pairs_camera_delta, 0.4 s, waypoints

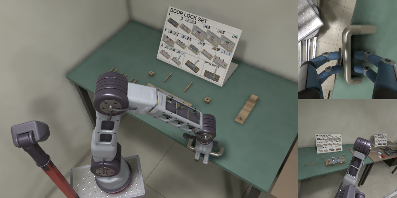R 244 235 1256, 14 53 84, 33 -82 46, 29, tips 19 -23 130, 18 23 131, -18 23 130, -18 -23 130. Base. Camera 1143, -10 -63 -77

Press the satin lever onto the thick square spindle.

position x=+0 y=+0 z=+0 grip=-13 thumb thumb_x=+0 thumb_y=+7 thumb_z=+0 index index_x=+0 index_y=-6 index_z=+0 middle middle_x=+0 middle_y=-6 middle_z=+0 ring ring_x=+0 ring_y=+6 ring_z=+0 | base forward=+0 left=+0 turn_left=+0.0
